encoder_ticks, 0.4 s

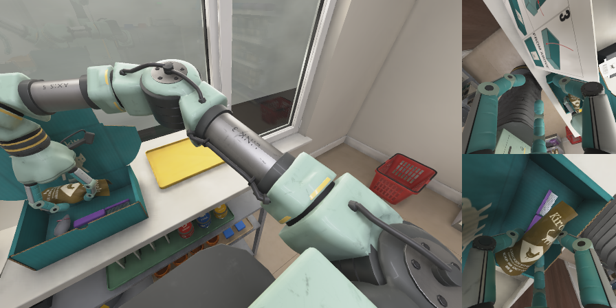R joints 107 -6 -98 63 -105 108 37, 521 103 933, 0 0 -100, -100 5 0, 44, tips 0 -36 147, 19 13 146, -26 16 146. L joints 143 42 -128 77 -98 124 -21, 490 351 1112, 0 0 -100, 100 -6 0, 52, tips 0 34 147, 30 -17 147, -30 -17 147. Torso joints 243. Base. Camera 95 -46 1288, 61 -45 -65, -59 -81 0
3264,1975,928,2764,853,3272,2464,44,0,-36,147,19,13,146,-26,16,146,3671,2523,592,2927,929,3461,1808,52,0,34,147,30,-17,147,-30,-17,147,243,0,0,2048

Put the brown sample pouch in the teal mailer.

3173,1976,930,2793,791,3215,2530,42,0,-34,147,19,11,146,-26,15,146,3671,2524,592,2928,929,3460,1808,53,0,34,147,30,-17,147,-30,-17,147,243,0,0,2048
